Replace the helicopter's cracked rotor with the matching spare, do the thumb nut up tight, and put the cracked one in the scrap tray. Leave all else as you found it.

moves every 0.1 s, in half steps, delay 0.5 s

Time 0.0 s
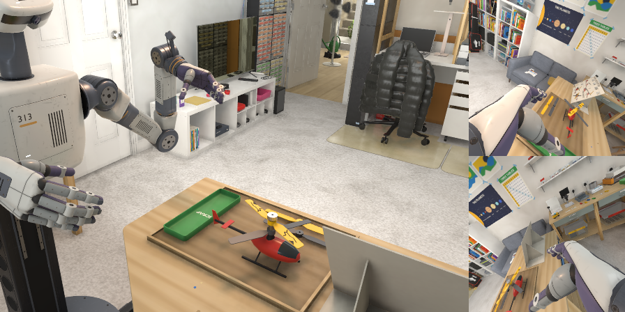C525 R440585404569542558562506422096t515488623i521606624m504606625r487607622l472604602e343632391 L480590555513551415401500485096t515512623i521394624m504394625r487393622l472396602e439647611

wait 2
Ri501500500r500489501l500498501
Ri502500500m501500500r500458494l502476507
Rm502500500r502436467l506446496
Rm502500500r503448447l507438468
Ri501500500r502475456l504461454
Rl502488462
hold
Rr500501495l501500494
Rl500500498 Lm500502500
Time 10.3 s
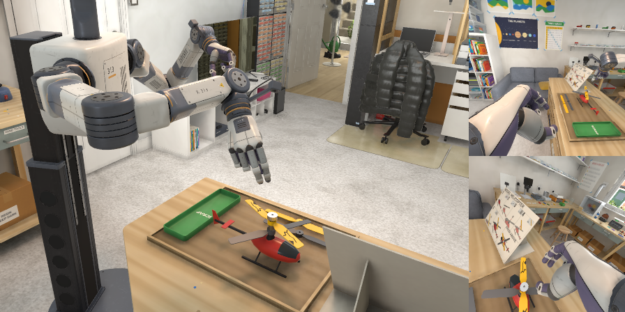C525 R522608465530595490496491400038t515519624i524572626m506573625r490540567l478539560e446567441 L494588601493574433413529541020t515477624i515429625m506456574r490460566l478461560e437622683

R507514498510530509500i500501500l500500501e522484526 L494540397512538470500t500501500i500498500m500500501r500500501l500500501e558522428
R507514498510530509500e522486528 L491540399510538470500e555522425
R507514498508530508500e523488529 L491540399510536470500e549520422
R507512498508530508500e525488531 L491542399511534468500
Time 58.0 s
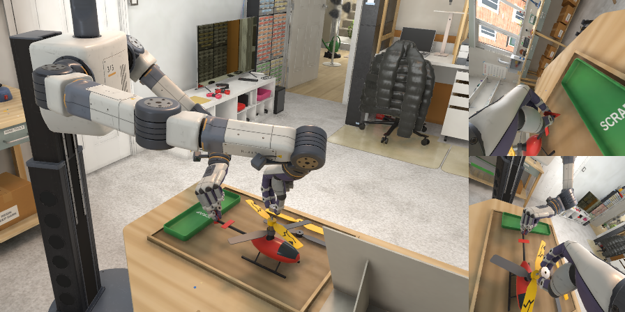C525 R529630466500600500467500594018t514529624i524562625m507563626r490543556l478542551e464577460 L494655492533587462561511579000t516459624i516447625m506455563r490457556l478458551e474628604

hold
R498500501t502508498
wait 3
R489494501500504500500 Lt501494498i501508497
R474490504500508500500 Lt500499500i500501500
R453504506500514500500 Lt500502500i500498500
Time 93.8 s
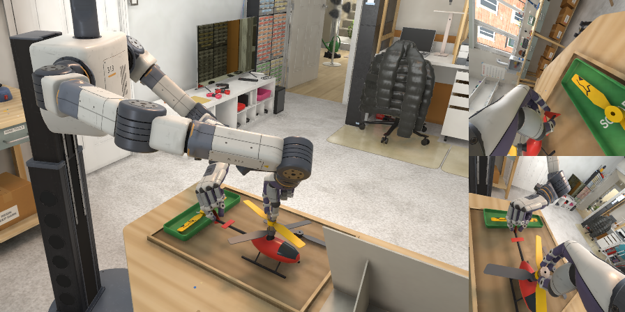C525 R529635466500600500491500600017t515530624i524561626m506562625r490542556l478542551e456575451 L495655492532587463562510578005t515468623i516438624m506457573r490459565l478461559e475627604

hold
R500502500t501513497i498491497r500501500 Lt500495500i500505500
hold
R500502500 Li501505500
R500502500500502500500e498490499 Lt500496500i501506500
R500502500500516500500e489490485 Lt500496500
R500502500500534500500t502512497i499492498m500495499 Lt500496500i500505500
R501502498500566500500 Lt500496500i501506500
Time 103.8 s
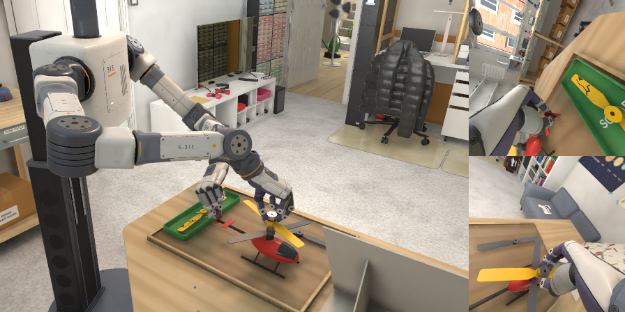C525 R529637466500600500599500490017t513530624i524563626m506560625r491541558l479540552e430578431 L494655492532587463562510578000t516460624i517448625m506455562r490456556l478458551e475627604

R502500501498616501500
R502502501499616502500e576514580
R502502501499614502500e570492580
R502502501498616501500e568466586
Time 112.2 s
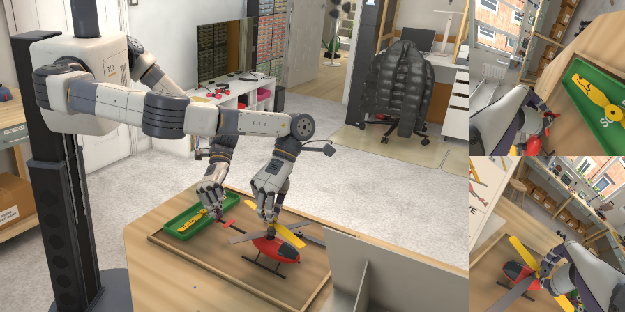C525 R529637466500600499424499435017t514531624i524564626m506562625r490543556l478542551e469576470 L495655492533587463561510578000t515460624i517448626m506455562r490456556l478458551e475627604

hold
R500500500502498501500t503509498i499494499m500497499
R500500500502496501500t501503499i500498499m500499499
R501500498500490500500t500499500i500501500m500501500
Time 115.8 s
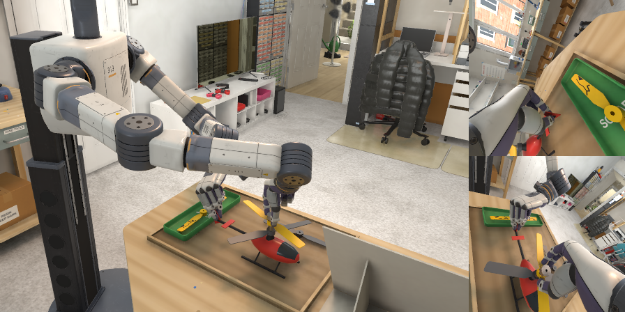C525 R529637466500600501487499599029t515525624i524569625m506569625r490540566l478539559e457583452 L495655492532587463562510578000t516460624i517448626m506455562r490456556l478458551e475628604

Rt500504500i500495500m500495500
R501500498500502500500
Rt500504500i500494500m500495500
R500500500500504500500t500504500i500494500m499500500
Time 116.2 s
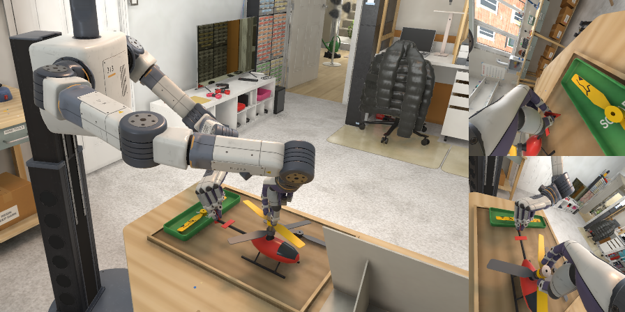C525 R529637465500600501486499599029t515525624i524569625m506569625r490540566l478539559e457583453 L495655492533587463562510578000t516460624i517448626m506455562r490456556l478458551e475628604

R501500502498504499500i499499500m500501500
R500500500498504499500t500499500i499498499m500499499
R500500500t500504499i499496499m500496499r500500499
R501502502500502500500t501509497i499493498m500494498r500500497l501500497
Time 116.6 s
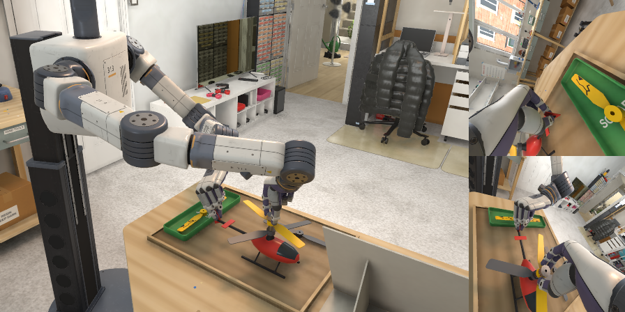C525 R529637465500600501487499599021t515529624i524565626m506565626r490540566l478539559e457583453 L495655492533587463562510578000t516460624i517448626m506455562r490456556l478458551e475628604

R501500502500520500500t501508498
R502500501500560500500t501508498r500500497e441502441
R499502498501590498500m500496499r500500497l501500498
R499500498501598498500t500509498l500500498e412490425
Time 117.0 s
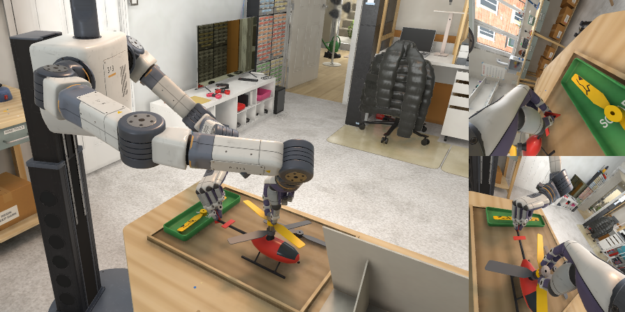C525 R529637466500600500490500599019t515530624i524564626m506564625r490540566l478539559e456583452 L495655492533587463562510578000t516460624i517448626m506455562r490456556l478458551e475628604

R500500500501598498500t501511497i499494498m500496499r500500497l500500498
R502500501501590498500t501512497i499493498m500495498r500500497l500500498e439470457
R502500501502580499500l500501498
R500500500502576499500r500501498l500501498
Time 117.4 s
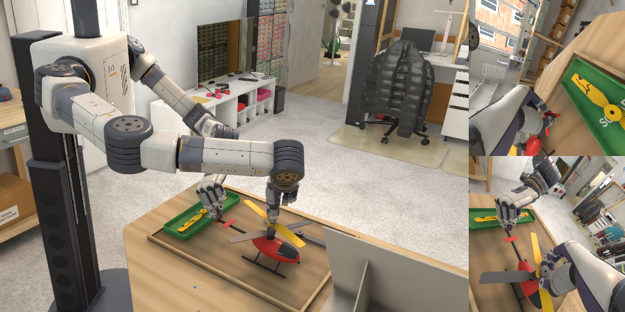C525 R529637466500600499528501596018t515530624i524563625m506563625r490540562l479539556e446583442 L495655492533587463562510578000t516460624i517448626m506455562r490456556l478458551e475627604

R500500500501572498500t501509498i499495499m499497499r500501498l500501498
R502500501500570500500t501511497i499494499m499496499e495474497
R502500501500570500500t501512497r499501499l500501499
R502500501500572500500i498493498m500495498l500501499
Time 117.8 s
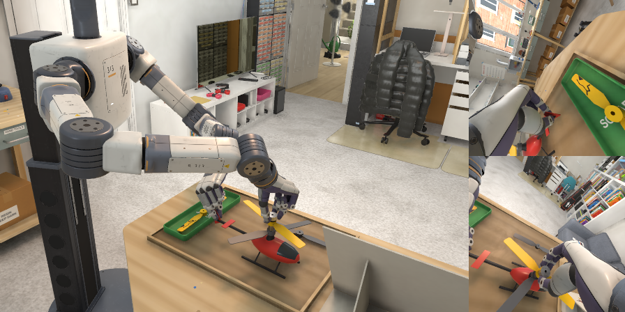C525 R529637466500600500585500552017t515530624i524562625m507562625r490540559l479540553e432578432 L495655492533587463562510578000t516460624i517448626m506455562r490456556l478458551e475628604

R502502501500580500500t501511497i498494498m500496498r499502499
R502502501500588500500t502513496m500495498e541500523
R502500501500600500500i499494498
R502500499498610499500e570500547
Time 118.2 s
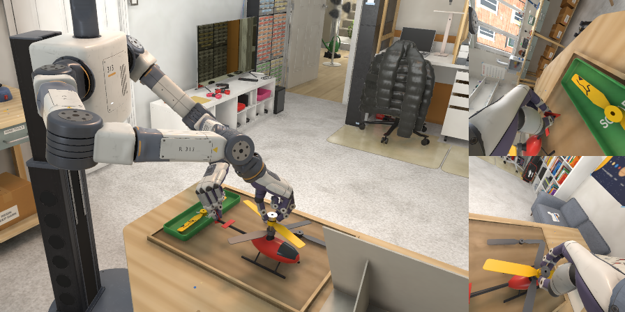C525 R529637466500600500600500509017t515530624i524562626m506563625r490541557l478541552e430573431 L495655492533587463562510578000t516460624i517448626m506455562r490456556l478458551e475627604

R502500499498614499500
R502500499500616500500e579508568
R502500501499618502500
R502500501499616502500
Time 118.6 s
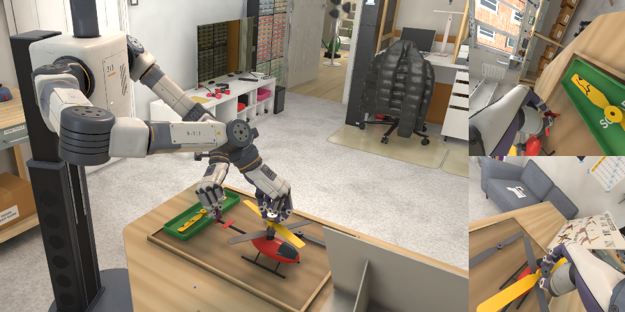C525 R529637466500600500585500447017t514530624i524562626m506562625r490542556l478542551e438574435 L494655492533587463562510578000t516460624i517448626m506455562r490456556l478458551e475627604

R499502502499618502500e567504586
R498502499499616502500e562480588
R500500500499610502500e550484587
R502500501502600501500
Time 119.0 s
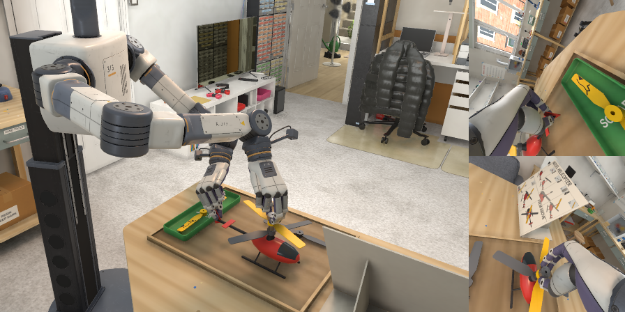C525 R529637466501600500515499401017t514530624i524562625m506562625r490542556l478542551e454575449 L495655492533587463562510578000t515460624i517448626m506455562r490456556l478458551e475627604

R500500500502586501500e536512578
R500500500502552501500
R499500502500518500500
R499500502t503510497m500495498
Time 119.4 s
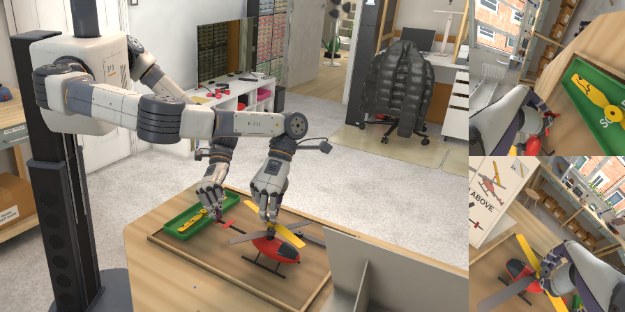C525 R529637466500600499435499424017t514530624i524562625m506563625r490542556l478542551e467574467 L495655492533587463562510578000t516460624i517448626m506455562r490456556l478458551e475627604

R500500500t503508499i499495499m500496499
Rt503508498
hold
hold
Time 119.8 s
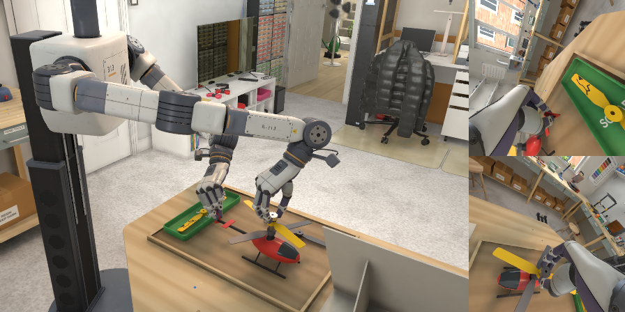C525 R529637466499600499410499456017t514530624i524562626m506563625r490542556l478542551e472576478 L495655492532587463562510578000t516460624i517448626m506455562r490456556l478458551e475627604

R501500498500498500500t501504499i499497499m500498499
R501500498500496500500t499500500i500499500m500499500
R500500500501490498500t500498500i500502500m500502500
R500500500501478498500t500496500i500504500m500505500
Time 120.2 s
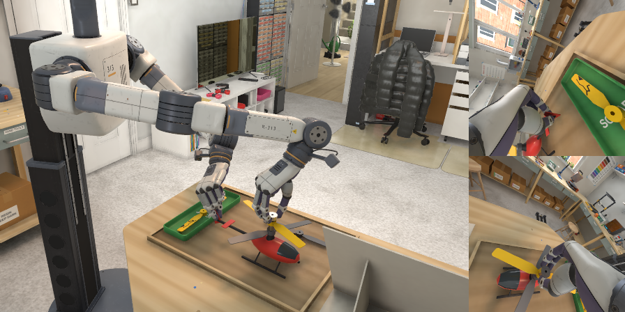C525 R529637466499600499410499456018t515530624i524563626m506563625r490542556l478542551e472576478 L495655492533587463562510578000t516460624i517448626m506455562r490456556l478458551e475627604

R500500500500446500500t500495500i500505500m500505500e484472457
R500500500499414502500t500497500
R498500499500396500500i500503500r500500503l500498504
R498500499500388500500r500499504l500499503e454460424
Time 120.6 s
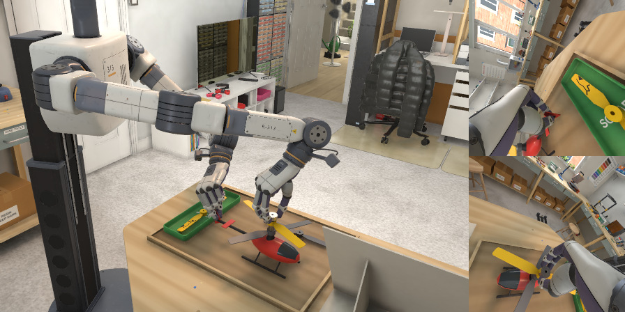C525 R529637466500600499413500451021t515528624i524564626m506564626r490542556l478542551e472576476 L495655492532587463562510578000t516460624i517448626m506455562r490456556l478458551e475627604

R498500499500386500500i500501499r500498507l501498506
R499500502501386502500r500500504l501500503e441470427
R499500502501388502500r500500503l500500503
R499500502500386500500r500500502l500500502e428480429
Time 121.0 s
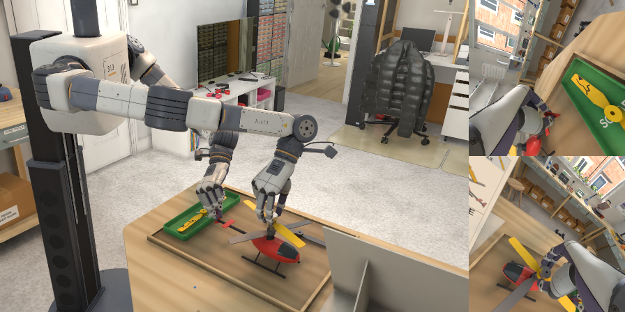C525 R530637466500600499452499412029t515525624i524568626m506568626r490542557l478541552e466569464 L495655492532587463562510578000t516460624i517448626m506455562r490456556l478458551e475627604

R498500501500384500500r500500502
R498498501502386501500r500500502
R500500500502398501500l501500501e432502451
R501500498502414499500r500499501e454490471
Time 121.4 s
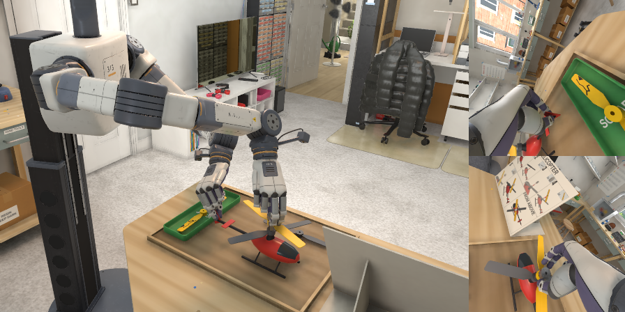C525 R530637466500600499545499411029t515525624i524569625m506569626r490541563l478540557e453563448 L495655492532587463562510578000t516460624i517448626m506455562r490456556l478458551e475627604

R500500500502422501500
R502498501502430501500r500499501l500499501
R502500499501438498500
R503500497501442498500
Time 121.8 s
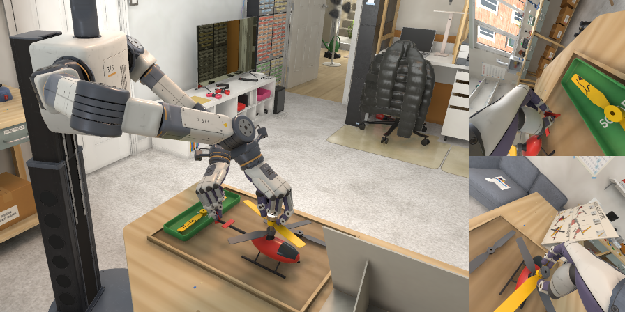C525 R529637466500600499595500470029t515525624i524569625m506569626r490541565l478540559e438562436 L494655492533587463562510578000t516460624i517448626m506455562r490456556l478458551e475627604

R501500498500440500500e494540492
R500500500500436500500e501558496
R500502500500432500500e510570503 Le502508499
R502500501500430500500e519574513
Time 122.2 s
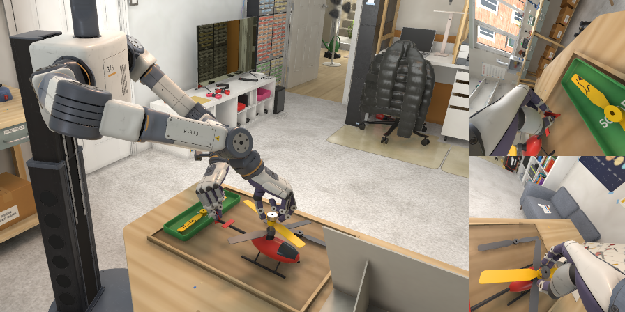C525 R529637466500600500599500515029t515525624i524569625m506569626r490540566l478539560e433562433 L495655492532587463562510578000t516460624i517448626m506455562r490456556l478458551e475627604

R501498498500420500500e540564527
R498502499500402500500
R501500502500392500500
R504498501500392500500
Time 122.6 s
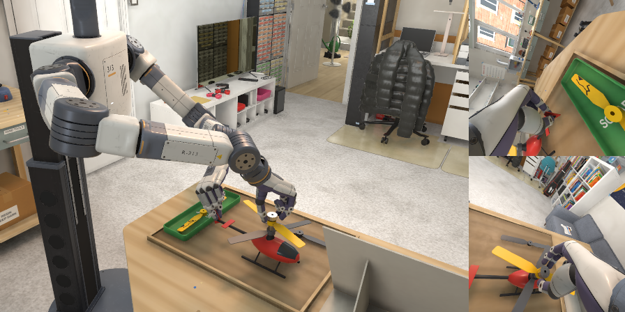C525 R529637466500600500581500558029t515525624i524569625m506569626r490540566l478539560e433573432 L494655492533587463562510578000t516460624i517448626m506455562r490456556l478458551e475628604

R501498502500410500500
R501496502498452499500
R500496500
hold
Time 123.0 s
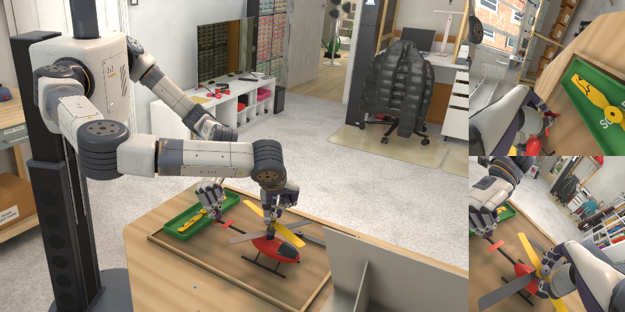C525 R529637466500600500516500599029t515525624i524569625m506569626r490540566l478539560e446583442 L495655492533587463562510578000t516460624i517448626m506455562r490456556l478458551e475628604

hold
hold
Rt500503500i500497500m500496500
R500500500500502500500t500504500i500496500m500494500
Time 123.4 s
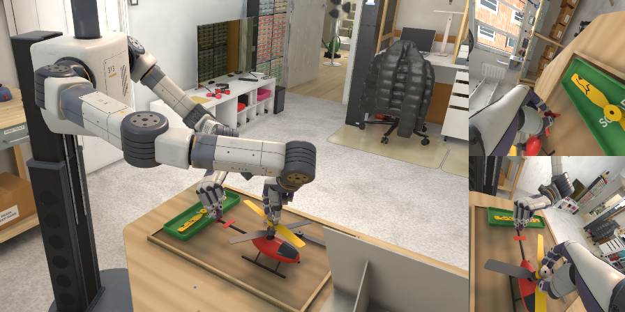C525 R529637466500600501485499599029t515525624i524569625m506569626r490540566l478539560e458583453 L495655492533587463562510578000t516460624i517448626m506455562r490456556l478458551e475628604

R501500498500504500500t500504500i500496500
R501500498500504500500t500504500i500496500m500494499
R500500500500504500500t500504500i500496500m500499499
Rt500499500i500496500
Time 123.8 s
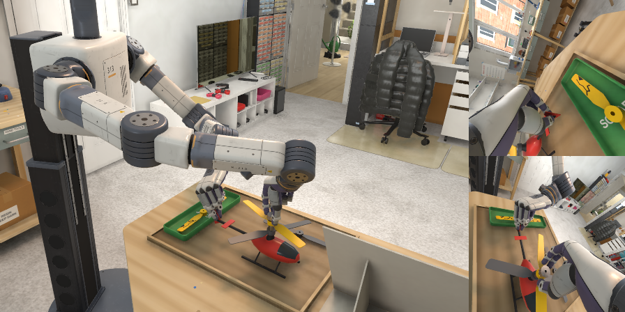C525 R529637466500600500485500599026t515526624i524568625m506567626r490540566l478539560e458583453 L495655492532587463562510578000t516460624i517448626m506455562r490456556l478458551e475628604

R498500499500502500500t500502499i499499499m500498499
R498500499500510500500t501507498i499498499m500495499r500501498l501501498
R501502498500546500500t501510498i499498499m500495499r500500497
R501500498500584500500l501501497e417502422
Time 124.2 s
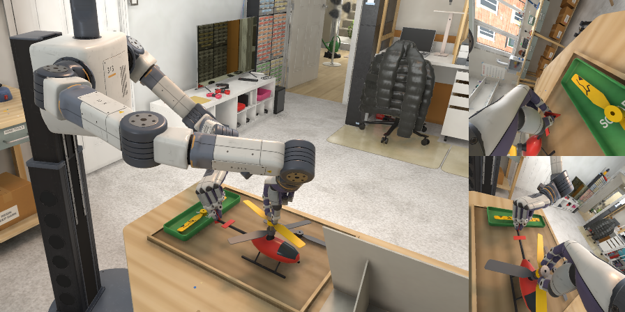C525 R529637466500600500488500599020t515529624i524564625m506563626r490540566l478539560e457583452 L495655492533587463562510578000t516460624i517448626m506455562r490456556l478458551e475628604

R499500498500600500500t501509498i499496499r500500497l501500497
R498500499501600498500t501510497i499495499m500495498r500500497e412484434
R499500502501594498500t501511497i499494499m500494498r500500497l500500498e431468449
R499500502501582498500r500500497l500500498
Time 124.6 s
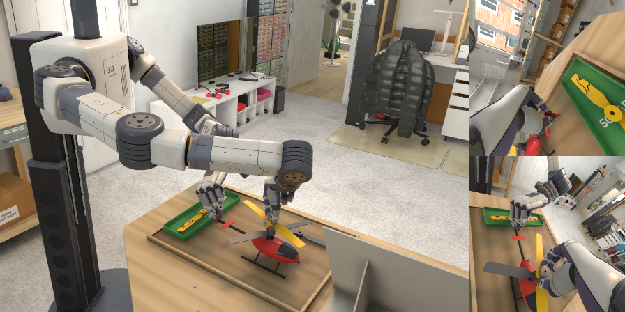C525 R529637466500600499512501599018t515530624i524564625m506562625r490540564l479540558e453584448 L495655492532587463562510578000t516460624i517448626m506455562r490456556l478458551e475628604

R499500502501576498500l500500498
R502500501501572498500r500501497l500501498
R502500501502572499500
R499500502502570501500e500478500
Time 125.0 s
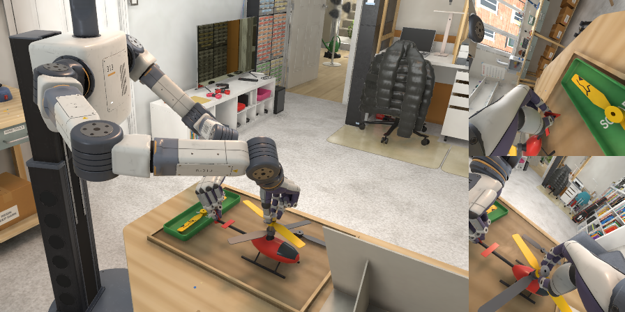C525 R529637466500600499569501573018t515530624i523564625m506562625r490540561l479540555e435580434 L494655492533587463562510578000t516460624i517448626m506455562r490456556l478458551e475628604

R501500502500570500500r500501498l500501498
R502502501500578500500
R502502501500586500500
R502500501500596500500r500502499e552498530
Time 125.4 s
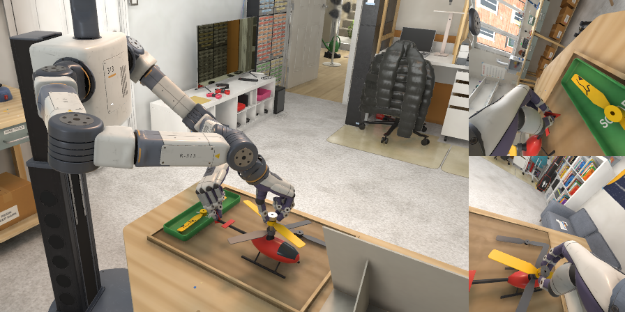C525 R529637466500600500596500526017t515530624i523563625m506561625r490541558l478540553e430575430 L495655492533587463562510578000t516460624i517448626m506455562r490456556l478458551e475628604

R502500501499608502500
R504500501498616501500
R504502501498618501500e585506570
R502502499499618502500
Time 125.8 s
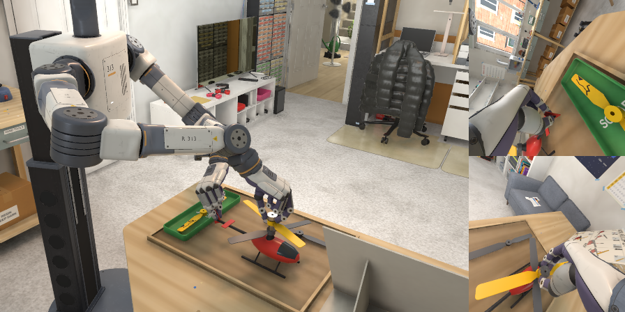C525 R529637466500600500595500470017t514530624i523563625m506561625r490542556l478541551e434574432 L494655492533587463562510578000t516460624i517448626m506455562r490456556l478458551e475627604

R502500499499618502500t504512497i500497499
R500502500499616502500e569510584
R500504500499618502500e564490589
R500502500499614502500e559484592
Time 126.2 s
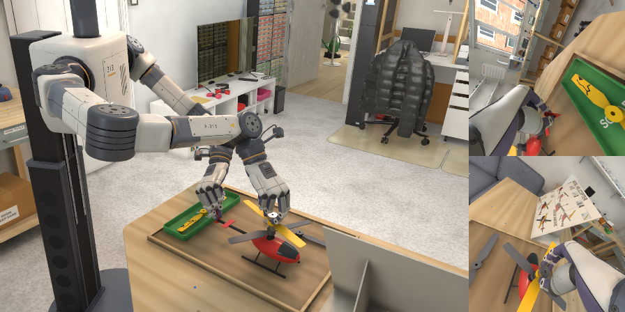C525 R529637466501600500542500409017t513530624i523562625m506561625r490543556l478541551e449574444 L495655492533587463562510578000t516460624i517448626m506455562r490456556l478458551e475628604

R502500501499602502500
R501502498500594500500e539508580
R498502499502564501500 Lt503489496
R500498500502528501500
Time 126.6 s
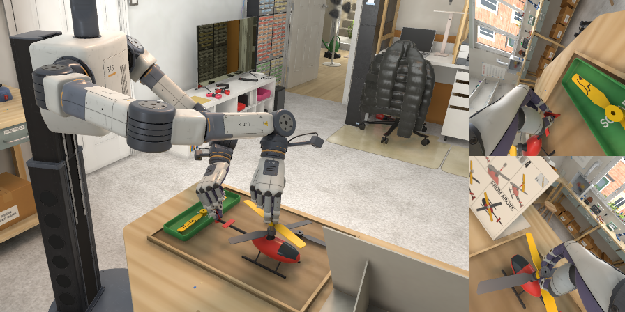C525 R529637466501600499457500410017t514529624i524562625m506561625r490543556l478541551e464576461 L495655492533587463562510578000t515460624i517448626m506455562r490456556l478458551e475627604

hold
R500500500502502501500
hold
hold
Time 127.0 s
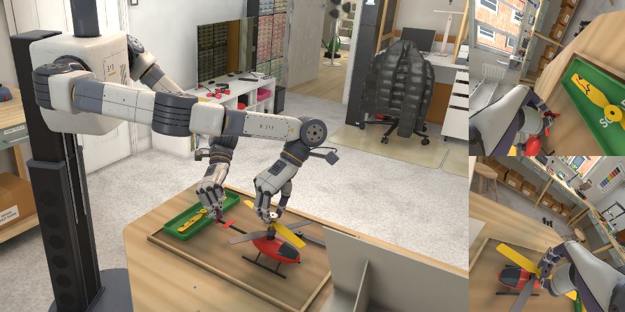C525 R529637466500600499411499455017t514530624i524563625m506562626r490543556l478541551e472576476 L495655492533587463562510578000t515459624i517448626m506455562r490456556l478458551e475628604

R500502500502498501500t504510497
R498500499502496501500t502505499i500498499m500497499
R498500499502490501500t500499500i500501500m500501500
R500502500502478501500t499497500i500503500m500503500
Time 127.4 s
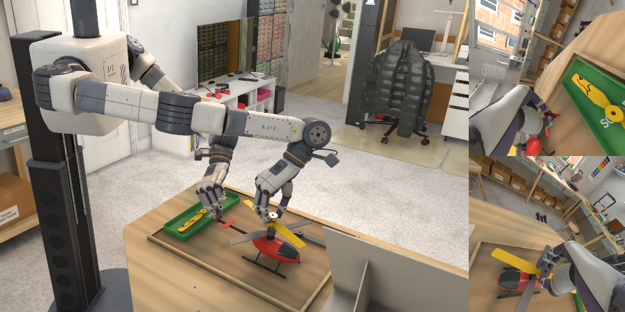C525 R529637466500600499410499456017t514530624i524563625m506562626r490543556l478541551e472577478 L495655492533587463562510578000t515460624i517448626m506455562r490456556l478458551e475627604

R500502500502446501500t500495500i500505500m500505500e484472457
R501500498502414501500t500496500
R498498499502398501500t500498500
R498500501501392502500t500499500m500503500r500499502l501498502e457462429
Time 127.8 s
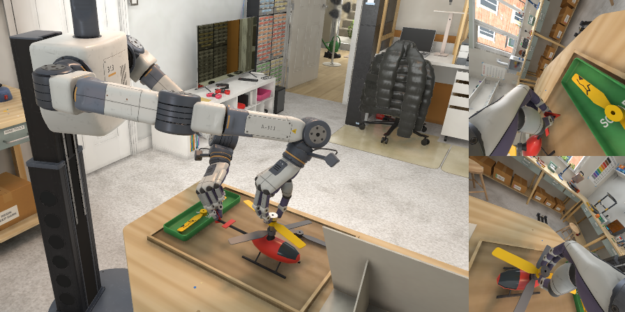C525 R529637466500600499413499451020t515529624i524564625m506563626r490543556l478541551e472576476 L495655492533587463562510578000t516460624i517448626m506455562r490456556l478458551e475627604

R498500501499392502500r500498506l501498505
R497500503500394500500m500501499r500498504l501498505e447468432
R499500502502392501500
R499500502502392501500r500500502l500500503
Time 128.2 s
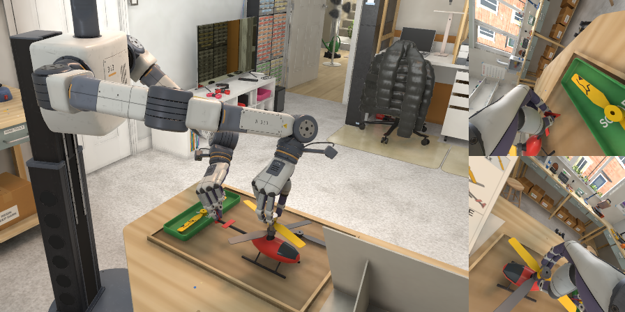C525 R530637465500600499450499413028t514525624i524569625m506567626r490543556l478541551e466569464 L495655492532587463562510578000t516460624i517448626m506455562r490456556l478458551e475627604

R498500501500392500500l500500503e427490433
R498500499500394500500t501500500l500500502
R500500500502394501500r500500502l500500502e431500449
R500500500502398501500e444496463
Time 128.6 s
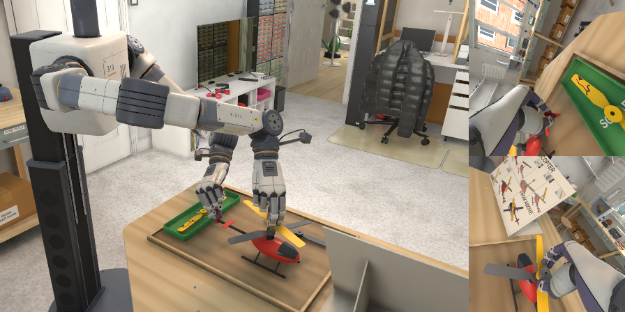C525 R530637466500600499530499405029t514525624i524569625m506569625r490541560l479539556e454563449 L495655492532587463562510578000t516460624i517448626m506455562r490456556l478458551e475627604

R500500500502412501500r499500502
R502500499502430499500r499500502e475500485
R502500499502438501500
R502500499500440500500r500499501
